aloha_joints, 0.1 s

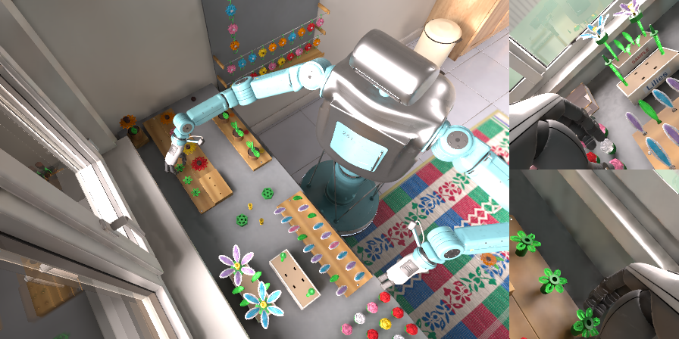R joints 38 54 -13 58 66 -52 -21, 557 -581 50, 0 0 -100, 100 -4 0, 35, tips 15 20 124, 24 69 126, 6 71 125. L joints 78 81 -71 128 63 -58 39, 471 312 202, 0 0 -100, -97 25 0, 28, tips 15 -25 124, 24 -68 126, 6 -68 125. Torso joints 229. Base. Camera 841 111 1248, -35 -31 -88, -62 79 -3
[1.359, 1.418, -1.241, 2.238, 1.091, -1.015, 0.677, 0.29, 0.015, -0.025, 0.124, 0.024, -0.068, 0.126, 0.006, -0.068, 0.125, 0.659, 0.943, -0.225, 1.012, 1.153, -0.906, -0.360, 0.36, 0.015, 0.020, 0.124, 0.024, 0.069, 0.126, 0.006, 0.071, 0.125, 0.229, 0.000, 0.000, 0.000]

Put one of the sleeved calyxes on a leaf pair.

[1.359, 1.418, -1.241, 2.238, 1.091, -1.015, 0.677, 0.29, 0.015, -0.025, 0.125, 0.024, -0.068, 0.126, 0.006, -0.068, 0.125, 0.654, 0.974, -0.217, 1.068, 1.151, -0.943, -0.316, 0.21, 0.016, 0.027, 0.124, 0.024, 0.066, 0.126, 0.006, 0.069, 0.125, 0.229, 0.000, 0.000, 0.000]
